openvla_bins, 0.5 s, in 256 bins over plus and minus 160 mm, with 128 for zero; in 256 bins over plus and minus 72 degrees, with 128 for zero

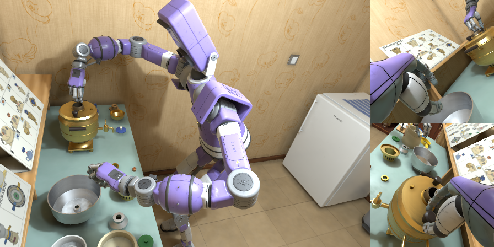R -504 -121 1222, -16 81 56, 2 57 -82, 21, tips 15 27 124, 24 63 125, 6 62 125, -10 40 66. L -307 195 897, -69 39 61, 58 80 14, 34, tips 15 -23 124, 24 -71 125, 6 -71 125, -10 -40 66. Base. Camera 909, 16 -81 -56

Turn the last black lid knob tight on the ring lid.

128 128 128 126 139 136 8 129 138 126 127 125 126 128 124 127 128 128 125 128 128 128 128 128 128 89 128 128 128 128 128 128 128 128 128 128 128 128 128 128 128
